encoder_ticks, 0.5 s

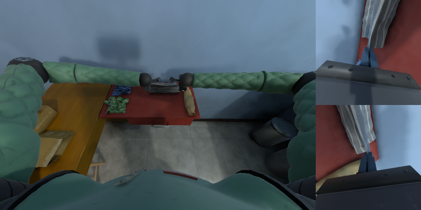R joints 79 49 -100 118 31 -69 -4, 781 -178 874, 67 -1 -75, 75 -1 67, 2. L joints 83 38 -105 115 32 -72 2, 784 75 872, 67 -1 -74, -74 2 -67, 2. Torso joints 683. Base. Head 0 52. Camera 140 -1 1435, 61 0 -79, 0 -100 0
2949,2602,908,3391,2404,1263,1999,2,2997,2475,850,3358,2417,1230,2073,2,683,0,0,2048,2047,2635

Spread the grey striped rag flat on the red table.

2895,2614,880,3439,2265,1240,2073,0,2950,2482,819,3406,2289,1194,2146,0,682,0,0,2048,2049,2634
